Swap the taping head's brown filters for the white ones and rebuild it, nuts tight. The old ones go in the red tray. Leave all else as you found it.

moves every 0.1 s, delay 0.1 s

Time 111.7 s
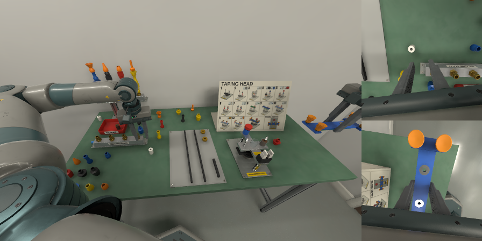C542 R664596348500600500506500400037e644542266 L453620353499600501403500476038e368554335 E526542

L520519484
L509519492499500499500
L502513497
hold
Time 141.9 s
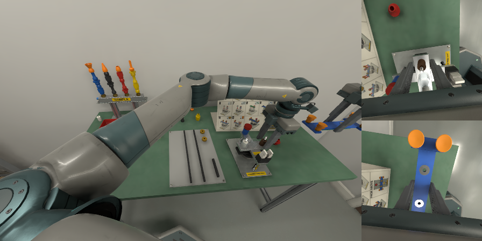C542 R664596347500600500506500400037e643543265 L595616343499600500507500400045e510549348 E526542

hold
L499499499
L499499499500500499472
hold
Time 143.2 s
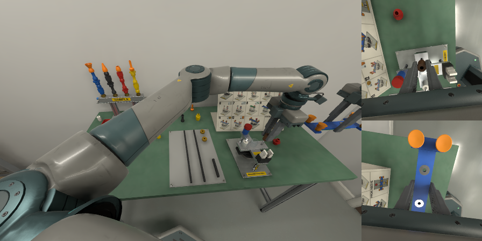C542 R664596347500600500506500400037e643543265 L596604343501600500507500400021e510542347 E526542

L468484506500506500500
L450493511500509500500
L434499515500512500500
L425501516499514501500
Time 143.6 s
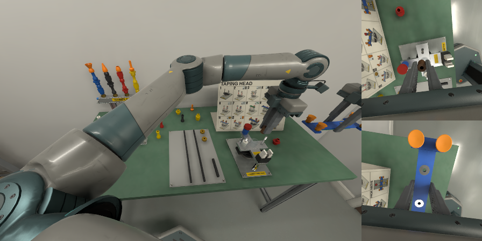C542 R664596348500600500506500400037e643543265 L587596345501600501501501400021e501538353 E526542

L421502516499515501500
L420503516499515501500
L420504516500515501500
L419506516500515501500
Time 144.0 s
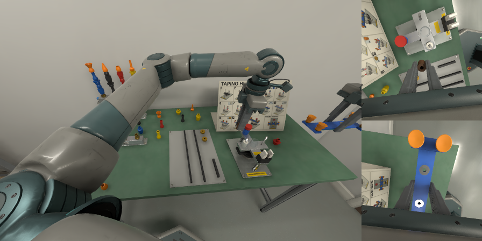C542 R664596347500600500506500400037e644543265 L561597351501600501484501401021e477539364 E526542

L419508517499515501500
L420510517499515501500
L420511517499515501500
L421511516500515501500
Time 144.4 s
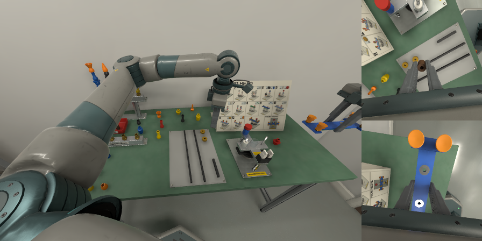C542 R664596347500600500506500400037e644543265 L534600357501600501466501406021e449543368 E526542

L420511516500515501500
L421511516500515501500e424509485
L421510517500515501500
L421510517500514501500
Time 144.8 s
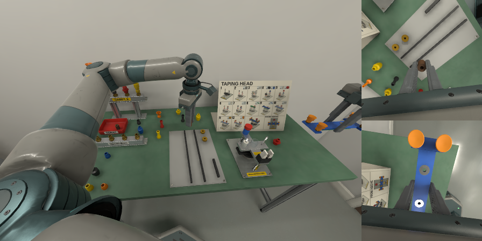C542 R664596347500600500506500400037e644542265 L507603364501600501449501414021e422547366 E526542

L422509517500514501500
L422510516500515501500e434507468
L422511516500515501500
L422511516500515501500
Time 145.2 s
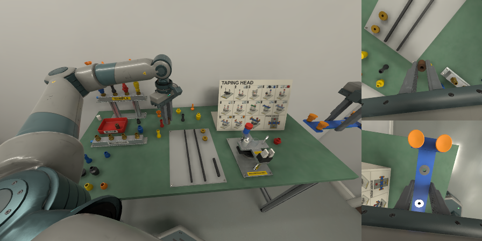C543 R664595347500600500506500400037e644542265 L480606370501600500435501424021e396549356 E526542

L422511516500515501500
L422510517500515501500
L422509517500515501500
L422510517501514501500
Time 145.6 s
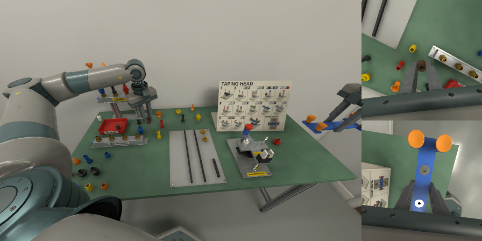C542 R664596348500600500506500400037e644543265 L453611377501600500422501437021e375552342 E526542

L423510516501514500500
L423510516501515500500
L423509516501515501500
L423510517501515501500
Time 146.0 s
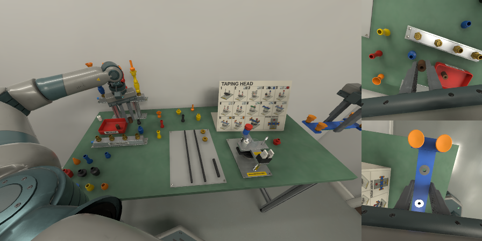C542 R664596348500600500506500400037e644543265 L426615383501600500412501452021e361553327 E526542

L424510516501515501500
L427511515500514501500
L440515512501512501500
L456519509501509501500
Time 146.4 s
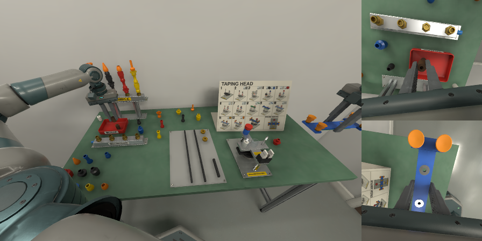C542 R665596348500600500506500400037e644543266 L400619390501600500405501468021e354552316 E526542

L476523505
L490521502
L498514500
hold
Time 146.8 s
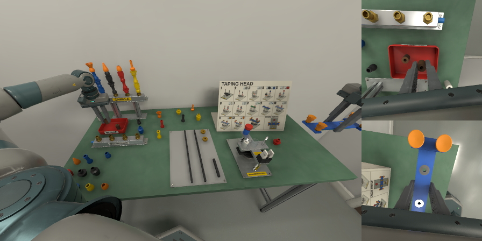C542 R665596348500600500506500400037e644543266 L388627392501600500403501476021e353552314 E526542

hold
hold
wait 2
L502498498
L503498498
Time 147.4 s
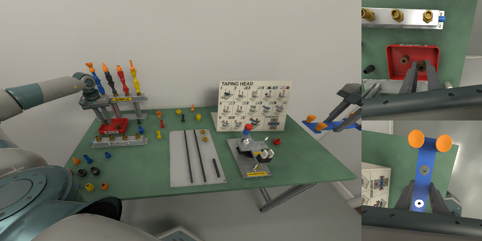C542 R665596348500600500506500400037e644543266 L388629392500600500403500476021e353552314 E526542

hold
hold
hold
L500506499
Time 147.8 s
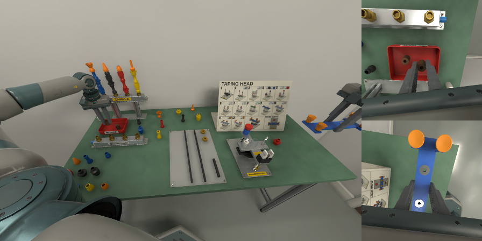C542 R665596348500600500506500400037e644543266 L389629392500600500403500476021e353552314 E526542

L500513498
L500520498
L499522497
L499519498
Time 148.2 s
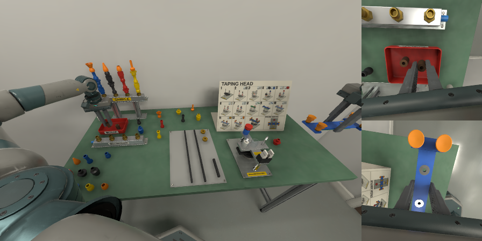C542 R665596348500600500506500400037e644543266 L389634392500600500403500476021e353553315 E526542

L500513498
L500507499
L501502499
hold
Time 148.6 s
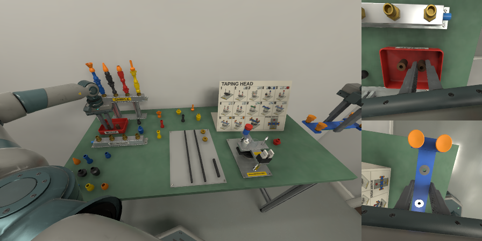C542 R665596348500600500506500400037e644543266 L388638392500600500403500476021e354553315 E526542

hold
L500499499
hold
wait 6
L500499499500500500513
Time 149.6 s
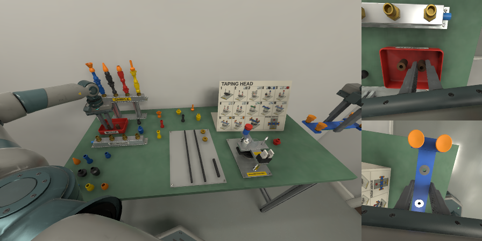C542 R665596348500600500506500400037e644543266 L388638392500600500403500476021e354553315 E526542

hold
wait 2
L501498498
L501492498
L500483498
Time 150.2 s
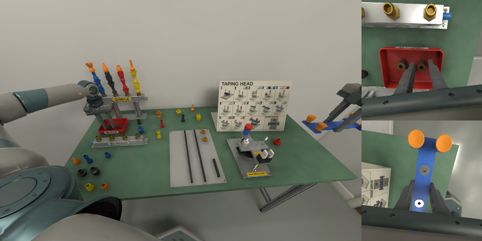C542 R665596348500600500506500400037e644543266 L388638392500600500403500476034e354553315 E526542

L499472498500497500500
L497464497500492500504
L491466493500477500500
L482475487500457500500
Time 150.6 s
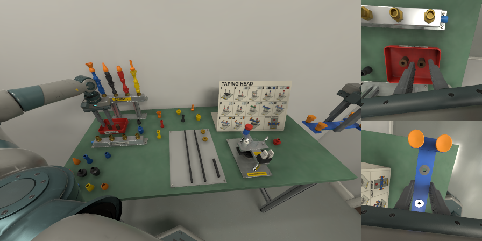C542 R665596348500600500506500400037e644543266 L388631392500600500404500472038e353552314 E526542

L475485482500441500500
L472490480500434500500
L472493481500432500500
L473494483500431500500e492497483
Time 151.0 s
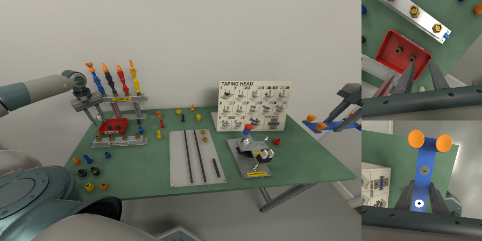C542 R665596348500600500506500400037e644543266 L380624387500600501437500423038e350549307 E526542

L474495487500431500500e494499486
L475495490500431500500e496500490
L475496493499431501500e498499495
L475497496499431501500e500499500
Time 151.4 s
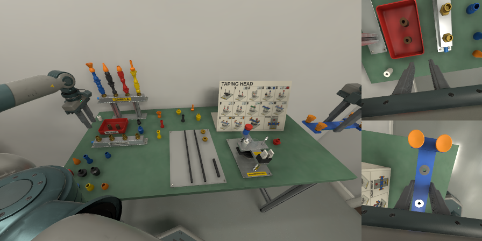C542 R665596348500600500506500400037e644543266 L371623383500600500515500401038e347548300 E526542

L477498499499431502500e501501503
L478499502498431502500
L480499505498431501500
L482499508497431501500
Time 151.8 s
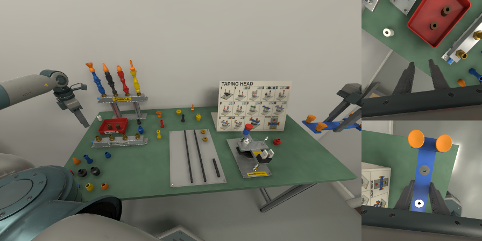C542 R665596348500600500506500400037e644543266 L363622382499600498583500445038e347548300 E526542

L485499513497431501500
L489500517496431500500
L493501523495431499500
L497502529495432497500
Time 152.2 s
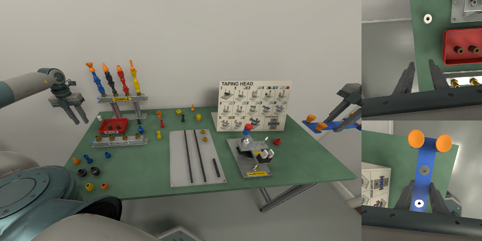C542 R665596348500600500506500400037e644543266 L357622387503600494597499526038e349549306 E526542

L501503534495432496500
L503503538496432495500
L506504541498435495500
L509506543499441496500
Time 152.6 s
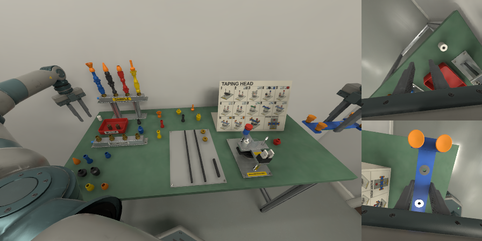C542 R665596348500600500506500400037e644543266 L357624398514599493546500589038e355553317 E526542

L510508539500453497500e518507527
L510508531500467499500
L508505519501481500500
hold
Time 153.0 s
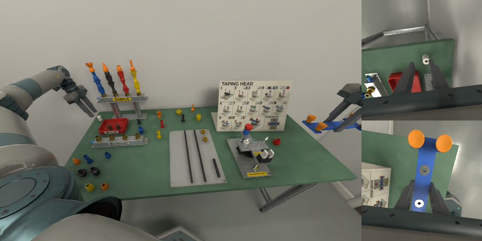C542 R665596348500600500506500400037e644543265 L360627412520598502487501599038e362556326 E526542

hold
L500498499
hold
hold
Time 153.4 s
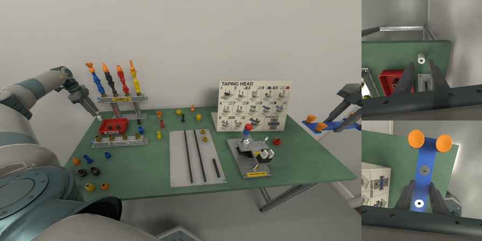C542 R665596348500600500506500400037e645543265 L361628415519598504479500598038e362556327 E526542

L501503499
L500509498
L500517498
L500523498
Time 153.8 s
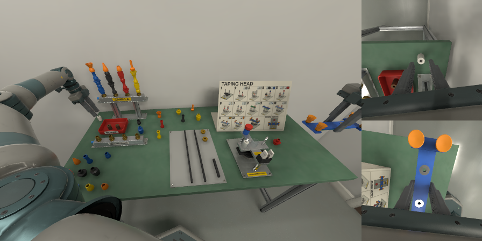C542 R665596348500600500506500400037e644543265 L361629415519598504480500598038e362556328 E526542

L501524498
L501521498
L501514498
hold
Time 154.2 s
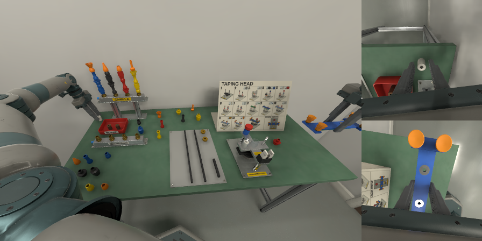C542 R665596348500600500506500400037e644543265 L361637415519598504480500598038e363558328 E526542

hold
hold
L500498498500500500478
hold
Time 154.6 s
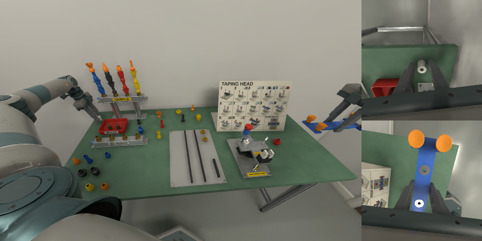C542 R665596348500600500506500400037e644543265 L361639415519598504480500598038e363559328 E526542

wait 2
L501498499500500500493
L500492499500500500504
L500483499
L500471498
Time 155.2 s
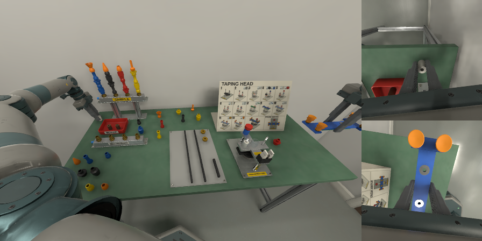C542 R665596348500600500506500400037e644543265 L361639415519598504480500598021e363559329 E526542

L501461498
L501457495500501500500
L501459490500502500500
L502469479500506500500
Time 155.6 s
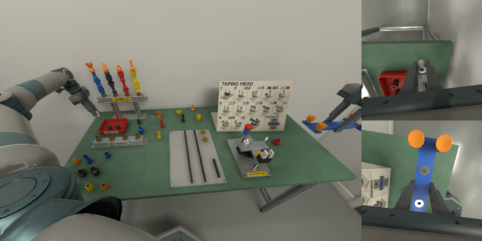C542 R665596348500600500506500400037e644543265 L361628414519598504480500598021e362556327 E526542

L503481467500510500500
L504490456500514500500
L504493452500516499500
L504494451499516499500
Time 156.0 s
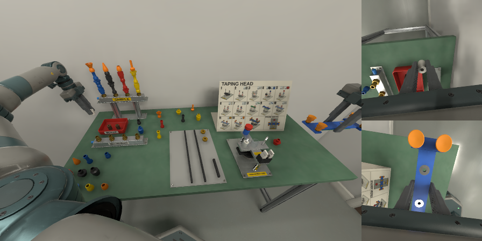C543 R665596348500600500506500400037e644543265 L362620405518598503490499599021e355552318 E526542

L505494451499516499500e482492464
L508494450499517499500e484494464
L513493449500519499500
L525492451500522499500
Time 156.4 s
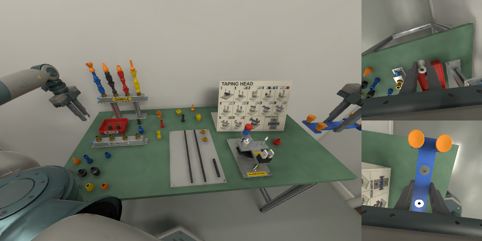C542 R665596348500600500506500400037e644543266 L363618389519598499509499600021e348549304 E526542

L540492456499525499500
L556491466499527499500
L568491476499527500500
L575491484499527500500
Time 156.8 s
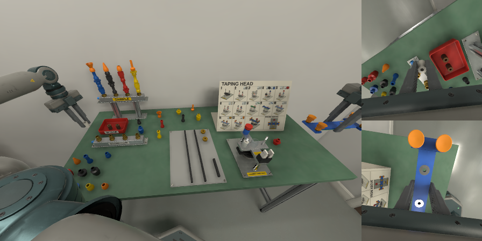C542 R665596348500600500506500400037e644543266 L375615374518598494537499593021e345546294 E526542

L578492487499527499500
L578491488499527499500
L578491488500527499500
L578491488500527499500
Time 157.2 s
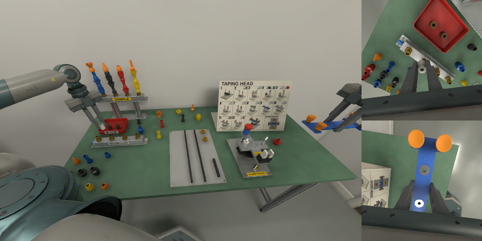C542 R665596348500600500506500400037e644543266 L400613369514598488565500576021e348547302 E526542

L578491488500526499500
L577491488499526499500e533513557
Re498499502 L577491488499526499500e539510559
L577490488500526499500e546506561
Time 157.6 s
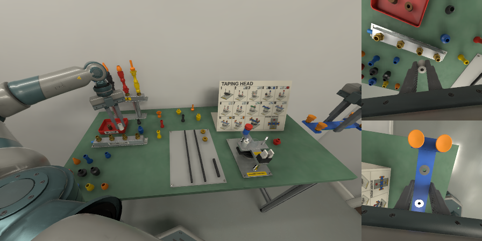C542 R665596348500600500506500400037e644543266 L427610365510598484585500552021e356552319 E526542

L576490488500526499500e552507560
L576490488500526500500e558505560
L575491488500526500500e565505558
L576491489500526500500
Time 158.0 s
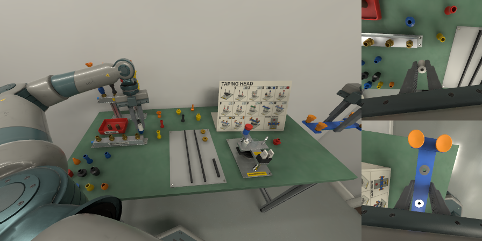C542 R665596348500600500506500400037e644542265 L454607361504598482597500522021e373554340 E526542

L576491489500526499500
L576491489500527499500
Re497500505 L576491489500527499500e580489538
L575491489500526499500e583484532
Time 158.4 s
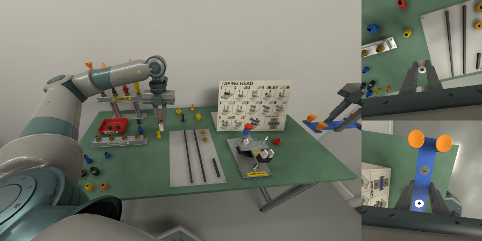C543 R664596348500600500506500400037e644542265 L480604357498598481600500490021e399555357 E526542

Re497497504 L576491489500526499500e582473525
L575491489501526499500e584476518
L575491490501526499500e586478512
L575490490501526499500e584478506
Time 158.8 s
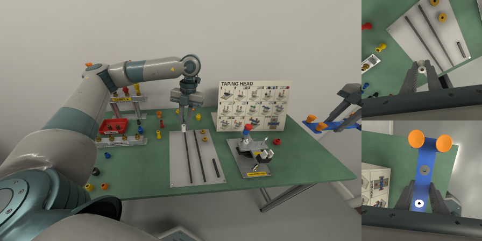C542 R664596347500600500506500400037e644542265 L507601353492598482591500459021e428547367 E526542

Re497502505 L575491491500526499500e585480500
L575492490501526499500e583485494
L575493490501526499500e583481487
L575493491501526499500e582482481
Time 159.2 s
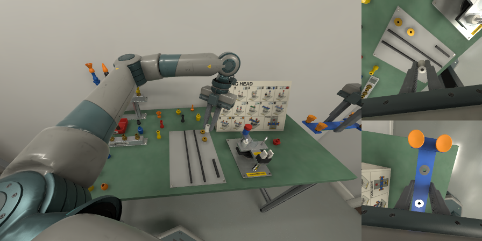C542 R664596347500600500506500400037e644543265 L533599350487598485574500433021e457540368 E526542

L575494492501526499500e580487476
L575496492501526498500e581496471
L575498492501526498500
L575499492501526498500
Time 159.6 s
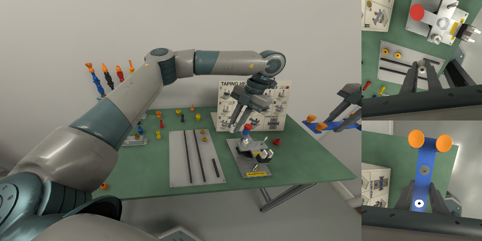C542 R664596347500600500506500400037e644543265 L560597347483598490549500413021e486535360 E526542

L575499492501526499500
L568500492501524499500
L556501493501520499500
L538505496501514498500
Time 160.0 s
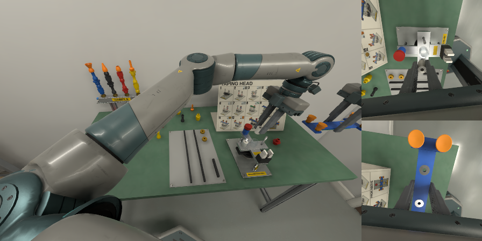C542 R664596347500600500506500400037e643543265 L586596343480598495520499402021e513535343 E526542

L520510499501508498500
L506511501
L500508501
hold
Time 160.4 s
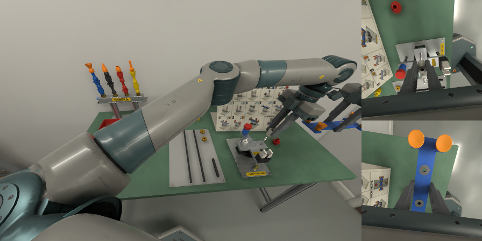C542 R664596348500600500506500400037e643543266 L597599343481598499507500400021e524537334 E526542

L498500499500500500500
hold
hold
L497499500
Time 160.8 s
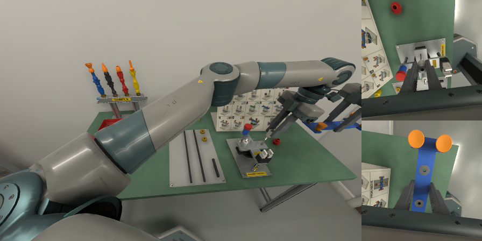C542 R664596347500600500506500400037e643543265 L597600343482598499507500400021e524538334 E526542

L495499500
L495500500
L496502499
L497504499
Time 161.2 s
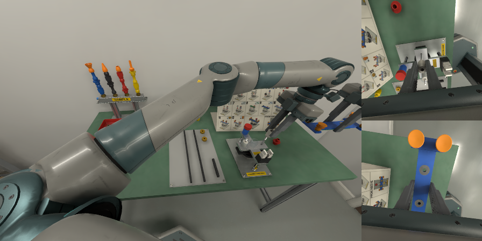C542 R664596348500600500506500400037e643543265 L596600343481598499507500400021e523538334 E526542

L497506499
L498506499
L498506499
L498505499
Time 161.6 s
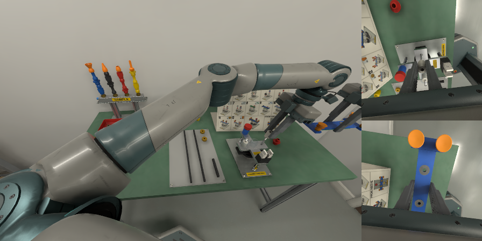C542 R664596348500600500506500400037e643543265 L596603343481598499507500400021e523539335 E526542

L498506499
L498506499
L498506499
L498505499
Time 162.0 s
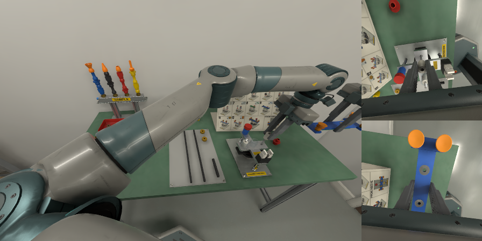C542 R664596348500600500506500400037e643543265 L596605343481598499507500400021e523540335 E526542

L498505499
L498504499
hold
hold
